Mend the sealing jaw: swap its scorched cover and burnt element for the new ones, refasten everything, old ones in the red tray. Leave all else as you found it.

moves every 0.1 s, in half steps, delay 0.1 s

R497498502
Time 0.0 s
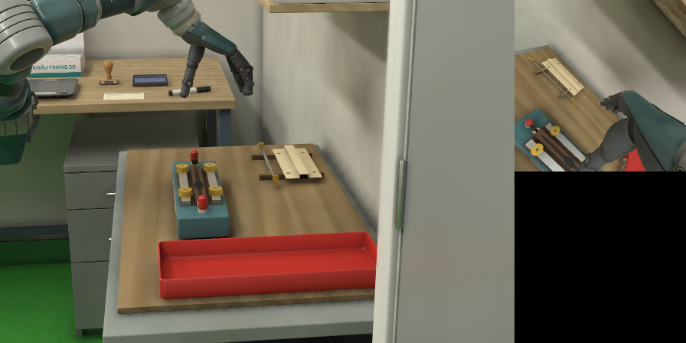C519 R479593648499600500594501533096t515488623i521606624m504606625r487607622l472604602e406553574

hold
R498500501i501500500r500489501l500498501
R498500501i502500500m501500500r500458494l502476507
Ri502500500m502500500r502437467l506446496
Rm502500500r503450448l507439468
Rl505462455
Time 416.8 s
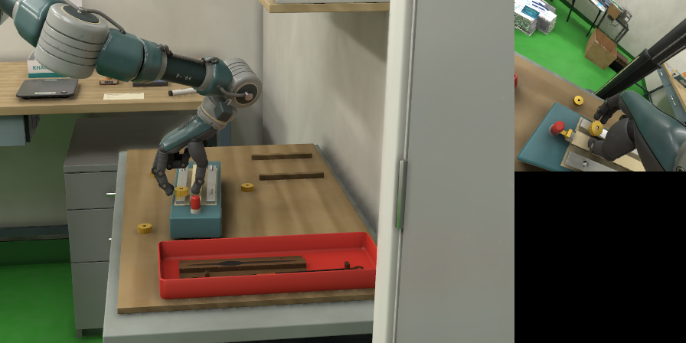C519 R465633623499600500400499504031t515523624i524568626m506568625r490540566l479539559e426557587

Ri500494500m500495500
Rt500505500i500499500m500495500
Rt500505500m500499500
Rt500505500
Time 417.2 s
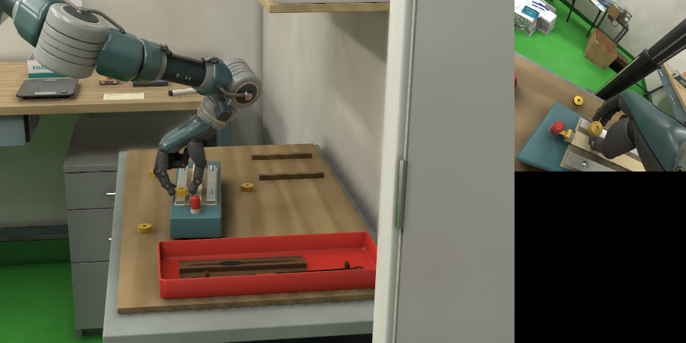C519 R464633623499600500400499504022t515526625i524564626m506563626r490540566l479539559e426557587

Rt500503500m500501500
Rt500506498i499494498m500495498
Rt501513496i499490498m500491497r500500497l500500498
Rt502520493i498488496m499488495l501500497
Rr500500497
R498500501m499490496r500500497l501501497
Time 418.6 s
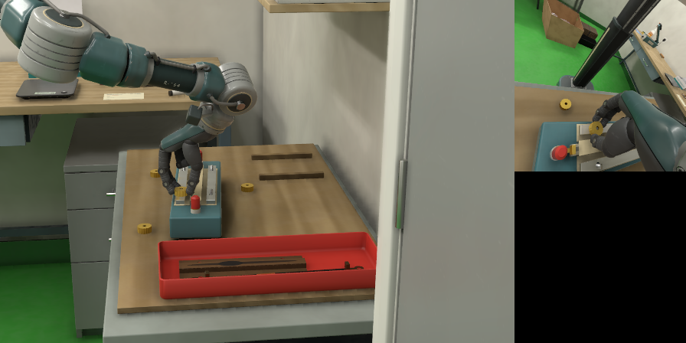C519 R464633623500600499417500556018t513530624i524562626m506562625r490541557l478541552e421558582

R498500501502612499500
R497500502500612500500r500502499l500501499
R496500501499612498500t504520494e428464449
R496500501499606498500
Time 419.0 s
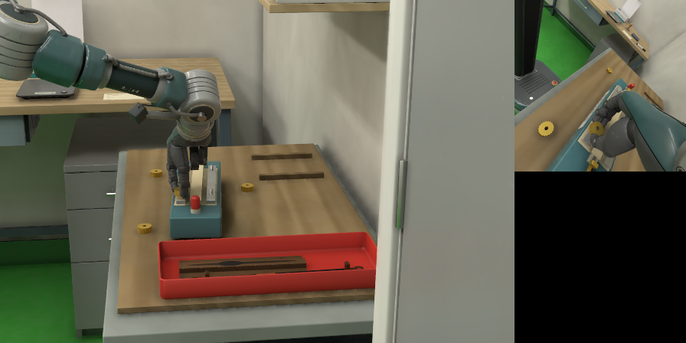C519 R464633623499600499483500599017t514530624i524561625m506562625r490542556l478542551e407554570

R496500501501598497500
R497500502501586497500
R497500502500570500500
R497500502500560500500
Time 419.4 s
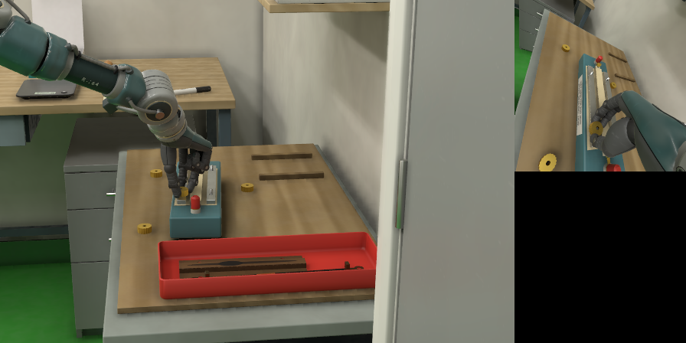C519 R464633623499600500548501587017t514530624i524561626m506562625r490543556l478542551e395547563

R497500502499554498500
R495500503499552498500
R495500503500552500500e483510497
R495502503500554500500t505519494i497489496
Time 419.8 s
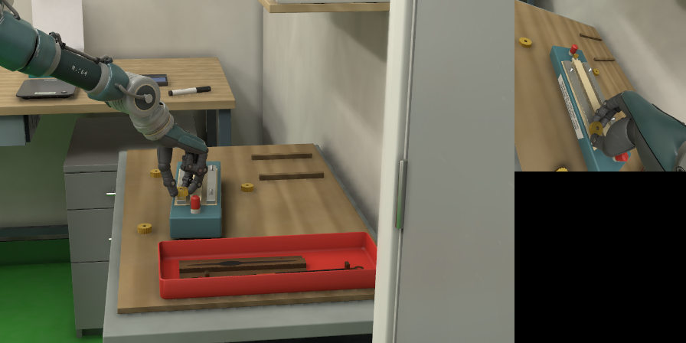C519 R464633623499600500578501562017t514530624i524561626m506562625r490543556l478542551e392544562

R495502503500558500500
R495502503500566500500
R497500502500576500500
R498500504500592500500
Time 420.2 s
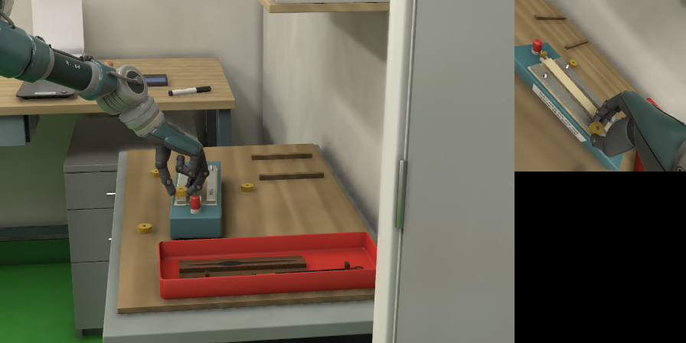C519 R464633624499600500597500523017t514530624i524562626m506562625r490543556l478542551e390548562

R498500504498604501500
R498500504498610501500
R498500504498612501500t503512497i499493498m500494498
R498500504498612501500t500502500i500499500m500499500
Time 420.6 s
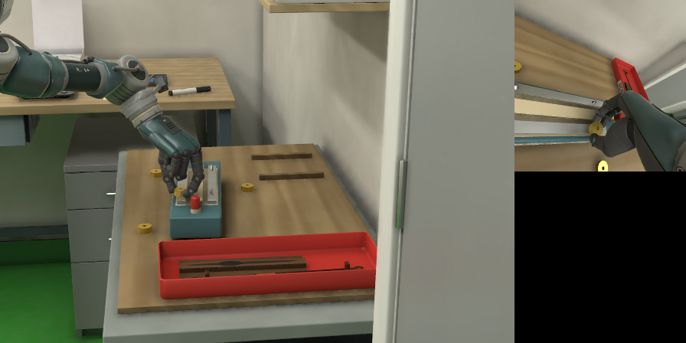C519 R464633623500600501587501451017t515530624i524561625m506562625r490543556l478542551e394562568

R498500504498596501500t500499500i500501500m500501500e543570565
R496500505498554501500t501499500i500502500m500502500
Rt501498500i499503500
R494500502i500503500m500502499
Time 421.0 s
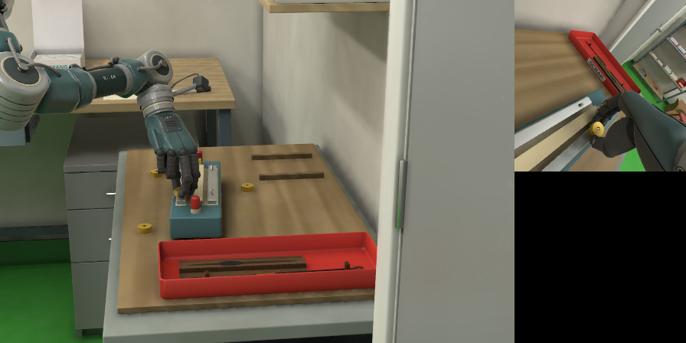C519 R465633624500600500549500413021t514528625i524563625m506565626r490543556l478542551e402576580

Rt500494500i499509500m500507499r500499502l500499502
Rt500495500i500509500r500499504l500499503
Ri500509500r500497505l501498506
R498500501500496500500i500506500r500499506l500499504
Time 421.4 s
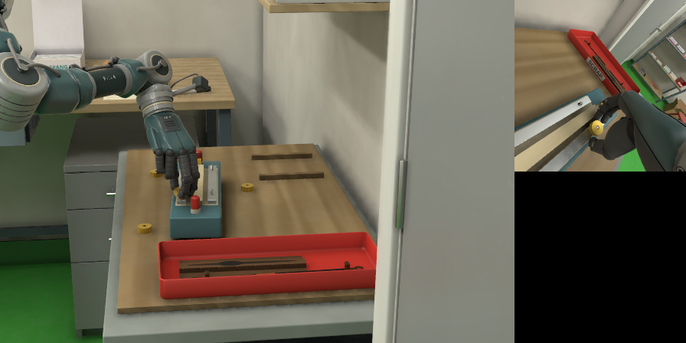C519 R464633624500600500550500413034t514523625i523571625m506571625r490542559l478541553e402577580

R500500500500460500500m501500500l500500503
R500500500500416500500m500499500r500501503l500500502
R497500499500392500500i501500500r500500503l501499503
R497500502500386500500i500499500
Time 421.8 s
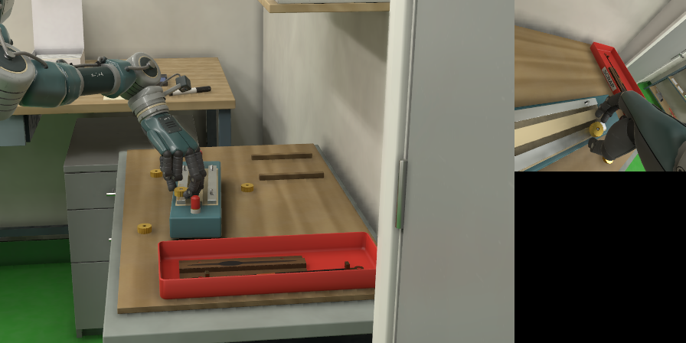C519 R465633624499600500579500439037t514522625i523575625m506571625r490541564l478540558e399571574

R495500503501386502500i500498500
R496502505501390502500i500497500
R497502502501404502500
R497502502503418501500i501497501
